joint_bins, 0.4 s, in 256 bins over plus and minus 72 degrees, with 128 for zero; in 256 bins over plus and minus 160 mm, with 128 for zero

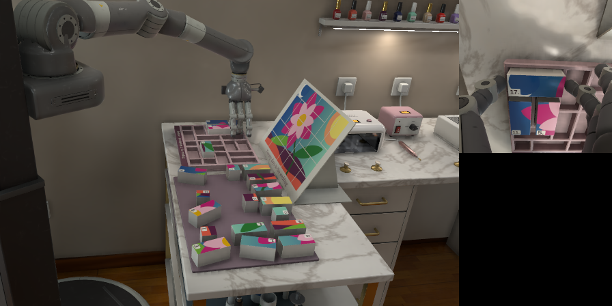R joints -22 90 -55 44 40 78 86, 790 37 52, -1 -2 -100, -56 -83 2, 92, tips 0 -58 177, 30 96 176, 0 57 178, -30 96 175. Torso joints 869. Base. Camera -403 -1050 717, 66 61 -44, 70 -71 6

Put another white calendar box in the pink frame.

128 128 128 128 128 128 128 180 128 125 128 128 143 118 128 130 128 128 142 119 128 128 128 128
